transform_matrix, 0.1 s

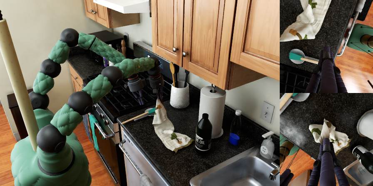R 716 54 236, 20 1 -98, 97 -10 20, 4. L 589 58 235, 16 -27 -95, -73 -68 7, 2. Camera -7 -1103 1027, 39 78 -49, 88 -48 -5
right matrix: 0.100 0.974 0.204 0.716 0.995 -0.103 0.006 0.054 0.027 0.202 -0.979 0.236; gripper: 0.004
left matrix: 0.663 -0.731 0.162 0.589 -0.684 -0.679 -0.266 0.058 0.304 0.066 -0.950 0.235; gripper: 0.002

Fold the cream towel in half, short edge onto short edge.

right matrix: 0.100 0.974 0.203 0.716 0.995 -0.103 0.006 0.052 0.027 0.202 -0.979 0.236; gripper: 0.000
left matrix: 0.663 -0.731 0.161 0.589 -0.684 -0.679 -0.266 0.057 0.304 0.066 -0.950 0.234; gripper: 0.000
